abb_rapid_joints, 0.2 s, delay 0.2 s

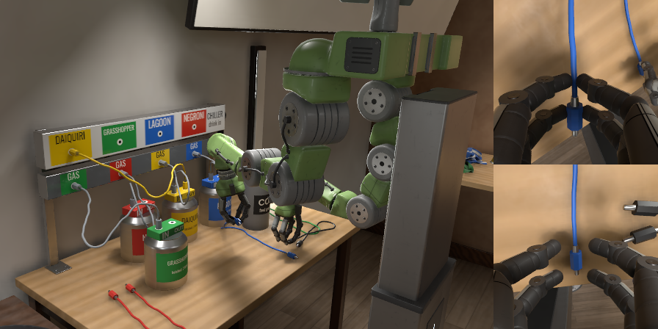R joints 9 -14 21 99 51 -136 139, 392 -245 67, -1 0 -100, -12 -99 0, 27, tips 18 -22 146, 18 21 146, -18 20 146, -18 -22 146. L joints -29 20 53 20 151 119 -138, 508 -101 154, -16 -14 -98, -59 -78 21, 3, tips 18 7 148, 18 -11 148, -18 -15 146, -18 13 146. Torso joints 789. Base. Camera -368 1028 767, 57 -77 -28, -80 -61 4
T_ROB_R: MoveAbsJ [8.6,-14.4,21.1,99.4,51.1,-136.0,139.5], vmax, fine, tool0;
T_ROB_R: g_MoveTo 26.7;
T_ROB_R: Set_thumb [18.1,-21.9,146.1];
T_ROB_R: Set_index [18.4,20.9,145.9];
T_ROB_R: Set_middle [-18.4,19.9,146.3];
T_ROB_R: Set_ring [-18.4,-22.1,146.2];
T_ROB_L: MoveAbsJ [-29.5,19.8,53.4,19.6,151.1,119.2,-137.7], vmax, fine, tool0;
T_ROB_L: g_MoveTo 2.6;
T_ROB_L: Set_thumb [18.3,7.3,147.7];
T_ROB_L: Set_index [18.4,-11.3,147.6];
T_ROB_L: Set_middle [-18.4,-14.5,145.8];
T_ROB_L: Set_ring [-18.4,13.3,145.9];
Set_torso [788.8];
Set_base [0.0,0.0,0.0];

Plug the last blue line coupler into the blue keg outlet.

T_ROB_R: MoveAbsJ [8.5,-13.1,14.6,96.8,42.2,-122.4,129.0], vmax, fine, tool0;
T_ROB_R: g_MoveTo 26.4;
T_ROB_R: Set_thumb [18.1,-21.5,147.1];
T_ROB_R: Set_index [18.4,21.2,146.9];
T_ROB_R: Set_middle [-18.4,21.2,146.7];
T_ROB_R: Set_ring [-18.4,-21.7,147.1];
T_ROB_L: MoveAbsJ [-29.5,19.8,53.4,19.6,151.2,119.1,-137.7], vmax, fine, tool0;
T_ROB_L: g_MoveTo 0.0;
T_ROB_L: Set_thumb [18.3,-12.3,137.8];
T_ROB_L: Set_index [18.4,16.6,133.7];
T_ROB_L: Set_middle [-18.4,7.6,136.0];
T_ROB_L: Set_ring [-18.4,-8.7,136.1];
Set_base [-0.2,-0.1,0.0];
